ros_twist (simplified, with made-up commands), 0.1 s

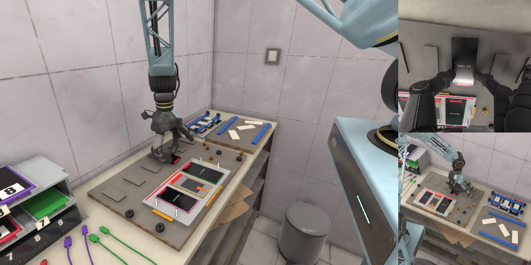R 655 -153 43, -1 0 -100, -11 -99 0, 39, tips 0 -32 176, 30 124 157, 0 30 178, -30 125 157. Camera 309 418 447, 33 -84 -43, -93 -37 1

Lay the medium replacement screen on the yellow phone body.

twist: {linear: {x: 0.000, y: 0.000, z: 0.000}, angular: {x: 0.00, y: 0.00, z: 0.00}}
gripper: {position: 0.038}
thumb: {thumb_x: 0.000, thumb_y: 0.015, thumb_z: -0.001}
index: {index_x: 0.000, index_y: 0.000, index_z: 0.000}
middle: {middle_x: 0.000, middle_y: -0.020, middle_z: 0.000}
ring: {ring_x: 0.000, ring_y: 0.000, ring_z: 0.000}
